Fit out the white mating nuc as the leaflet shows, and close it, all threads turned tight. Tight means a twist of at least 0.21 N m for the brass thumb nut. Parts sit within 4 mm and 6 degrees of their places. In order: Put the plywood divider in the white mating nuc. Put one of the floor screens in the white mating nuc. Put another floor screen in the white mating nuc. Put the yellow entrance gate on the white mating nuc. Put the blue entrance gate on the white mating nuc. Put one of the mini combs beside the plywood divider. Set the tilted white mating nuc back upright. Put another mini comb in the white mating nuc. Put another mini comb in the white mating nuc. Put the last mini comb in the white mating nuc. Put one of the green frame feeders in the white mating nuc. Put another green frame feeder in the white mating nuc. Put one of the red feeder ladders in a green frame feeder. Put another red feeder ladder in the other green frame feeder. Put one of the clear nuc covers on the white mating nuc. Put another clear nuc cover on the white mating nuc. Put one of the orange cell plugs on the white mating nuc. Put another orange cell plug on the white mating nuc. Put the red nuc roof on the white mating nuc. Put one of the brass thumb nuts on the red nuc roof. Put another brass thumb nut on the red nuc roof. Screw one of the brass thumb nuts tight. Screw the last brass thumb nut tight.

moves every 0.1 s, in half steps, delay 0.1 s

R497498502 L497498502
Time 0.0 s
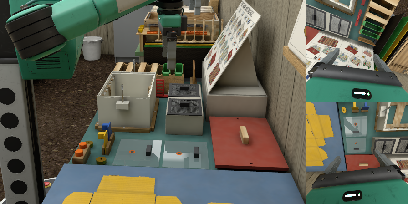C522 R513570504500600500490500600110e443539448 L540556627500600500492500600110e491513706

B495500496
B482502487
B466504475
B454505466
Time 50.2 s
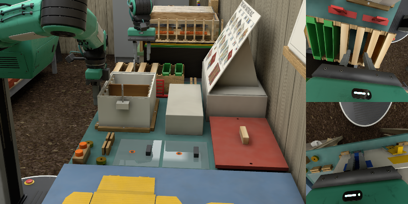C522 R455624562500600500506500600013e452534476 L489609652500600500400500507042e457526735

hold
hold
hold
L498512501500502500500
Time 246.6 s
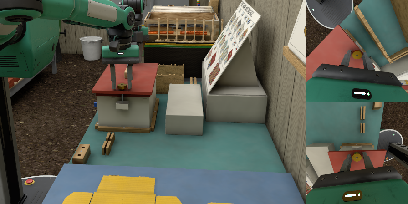C522 R478600539501600500403501476037e430523463 L483601613500600501570500571038e479533705

R498498501499382498500 L496498505502384499500
R498498501499382498500 L497498502500380500500e495478496
R498498501500382500500 L498498501499380498500
R498498501500380500500e504510500 L499498503499380498500
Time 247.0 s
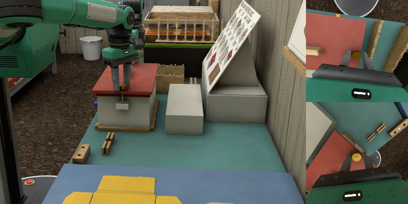C522 R478600539501600500455501411037e430526461 L483601613500600501491499600038e478528704

R498500501499380498500 L498498501500380500500
R497498502499380498500 L498498501500382500500e496478493
R497498502500380500500 L498498501500382500500
R498498501500380500500e504510500 L498498501499380498500e493476492
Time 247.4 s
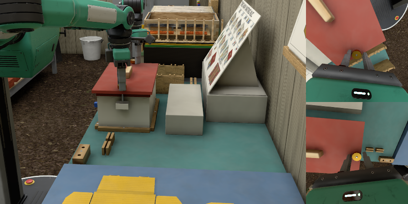C522 R478600539501600500540500408037e430529461 L483601613499600501418499558038e477524703

R499498503499382498500 L498498501499380498500
R498498501499382498500 L497498502500380500500e492474491
R497498502500380500500e505512501 L497498502500380500500
R498498501500380500500 L498498501500382500500
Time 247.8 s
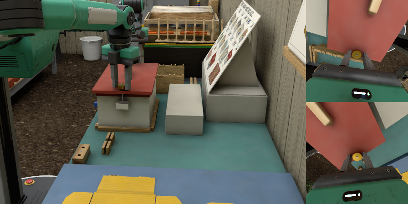C522 R478600539501600501596499471037e431531460 L483601613499600501404500474038e475518701

R498498501500380500500e504508500 L498500501500382500500e493472488
R498498501500380500500 L498500501499380498500
R499498503499380498500e505508501 L498498501501380497500
R497498502499382498500 L498498501500382500500
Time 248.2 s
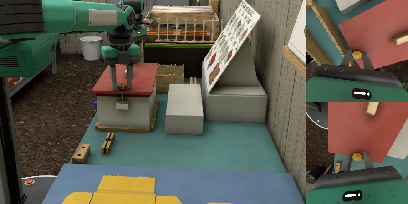C522 R478600539501600501583499555037e431533460 L483602613500600500458500409038e473511699

R497498502500382500500e505508501 L498498501500382500500e486466481
R498498501500380500500 L498498501500380500500
R498498501500380500500e505506501 L498496501500380500500
R498498501499380498500 L499498503500380500500
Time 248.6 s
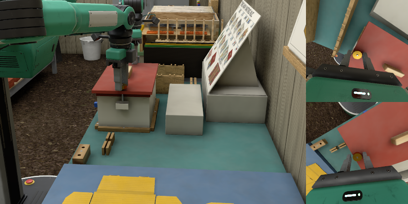C522 R478600539500600501511499599037e431535459 L483601613500600500542500409038e470503695

R499498503499380498500 L498498504500382500500e480458470
R498500501500404500481 L498498501500404500482
R498498501500450500500 L498498501502448499500
hold
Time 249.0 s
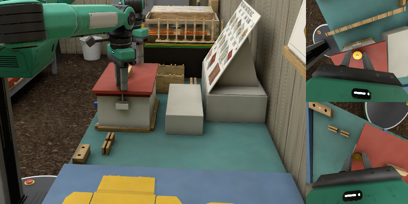C522 R478600539500600500448500586028e431537459 L483601613500600501589500455028e466496690

hold
R498498501500522500500e503494505 L496500505500522500500
R498498501500566500500 L495500503500566500500
R498498501498600501500e502490503 L495500503500602500500
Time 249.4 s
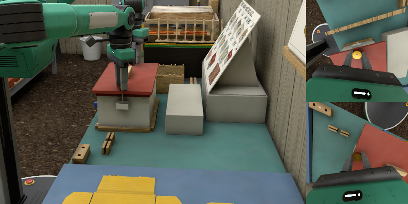C522 R478600539500600501466500594028e431536459 L483601613500600501579500438028e467498691

R498498501498616501500 L495500503500618500500
R498498501500618500500e503492505 L495500503501620502490
R498498501500618500500 L496500505501620502500
R498498501500618500500e500486504 L496500505501618502500
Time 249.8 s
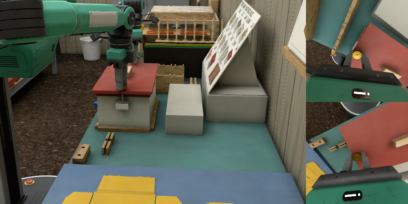C522 R478600539500600501547499588028e431534459 L483601613501600500506500400027e472507697

R499498498500618500500 L496500505501618502500
R499498498500618500500 L496500505501618502500e514538515
R499498498498620501500 L496500505501620502500
R496498498498620501500e502488503 L496500505501620502500
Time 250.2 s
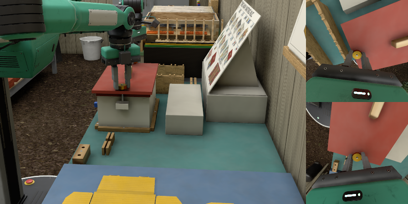C522 R478600539501600501597499523028e431532460 L483601613500600500429500430027e474514700

R496496498498618501500 L496500505501618502500
R496496498498618501500e500488504 L496500505501618502500e511530507
R496496498498618501500 L496500505501618502500
R496496498499618503500e500486504 L496500505501618502500
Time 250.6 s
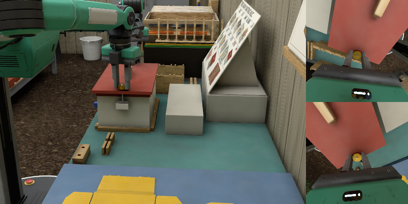C522 R478600539502600501581499442028e431530460 L483601613500600500400500506027e476520702

R495496499501618502500 L496500505501620502500
R495496499501618502500 L496500505501620502500e508526505
R495496499499618503500 L496500505503618501500
R495496499499618503500e504484507 L496500505502618499500
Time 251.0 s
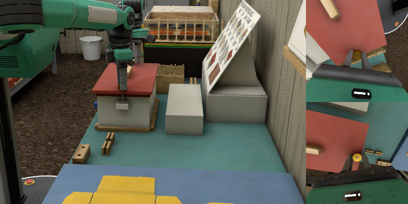C522 R478600539502600501510500401028e430528461 L483601613500600500439500579027e477525703

R495496499501618502500 L496500505501620502500
R495496499500610500500 L496498505501610502500
R494496501500592500500e501488506 L496498505501592502500e504518502
R494496501500574500500 L496498505500574500500
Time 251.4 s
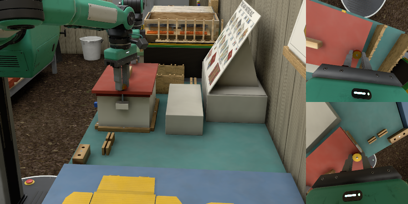C522 R478600539502600500438501421028e430525462 L483601613500600501511499599027e479530704

R494496501500560500500 L496498505500560500500
R496496500501542502500 L496498505500544500500
R496496500501522502500
L496498505500508500500
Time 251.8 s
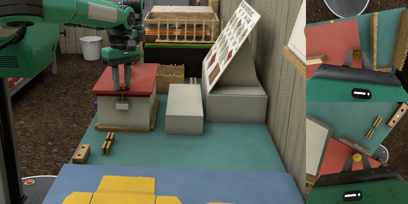C522 R478600539501600500418501443028e430525462 L483601613500600500541500591027e479531705

hold
hold
R496496500498534501500e504490507 L496498505501548502500
R496496500498560501500 L496498505501586502500
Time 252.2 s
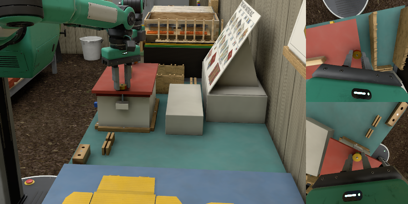C522 R478600539501600500413501451028e430524462 L483601613500600501552500585027e479532705

R496496500500546500500 L496498505500568500500
R497496502500520500500 L496498505500530500500
hold
hold
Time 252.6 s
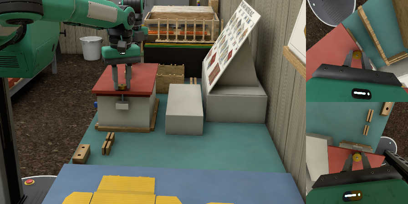C522 R478600539501600500405501469027e430523463 L483601613500600500574500567027e479534705

L497498502500500500500
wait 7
R497496502500500500523 L497498502500500500523
hold
hold
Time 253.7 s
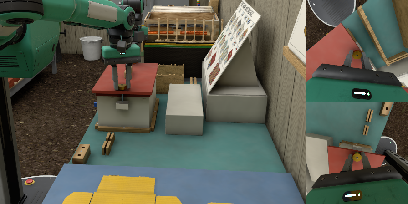C522 R478600539501600500405501469048e430523462 L483601613500600500574500567042e479534705

hold
hold
R498488501 L499488503500502500500
R498468501 L498468504500504500500
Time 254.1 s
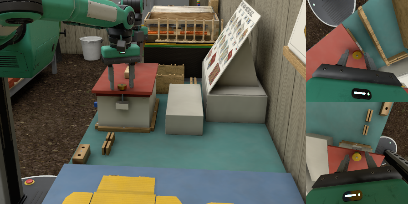C522 R478600539501600500405501470050e430523462 L483601613500600501574500567050e479534705

R489438493 L491438512
R475410482 L478410525
R455408464 L459410544e465454542
R438428449 L444430562
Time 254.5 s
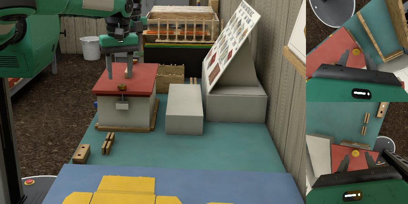C522 R475586536501600500405501470050e421521458 L480587617500600500575500566050e474526711

R443456453 L448456557
R463478471 L466476537
R483492487 L485492518
L498498508
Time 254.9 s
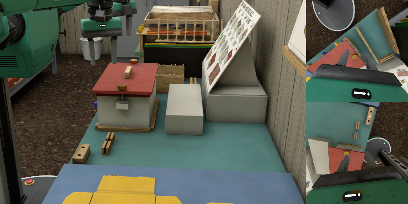C522 R465578528501600500405501469050e410525453 L471579626500600500575500566050e469524719

R497498499
hold
hold
hold
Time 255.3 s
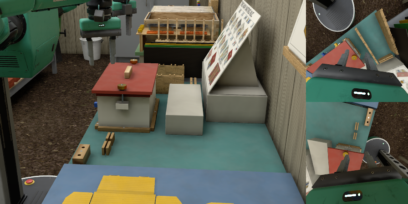C522 R465578527501600500405501469050e410525453 L471579627500600501575500566050e469524720

hold
hold
hold
hold
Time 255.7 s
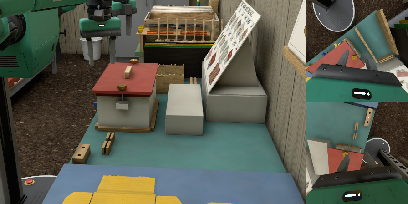C522 R465578527501600500405501469050e410525453 L471579627500600501575500566050e469524720

hold
hold
hold
hold
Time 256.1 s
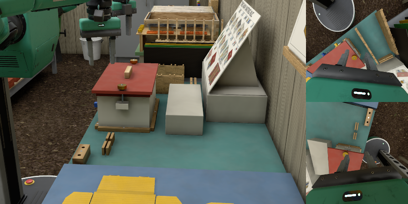C522 R465578527501600500405501469050e410525453 L471579627500600501575500566050e469524720

done
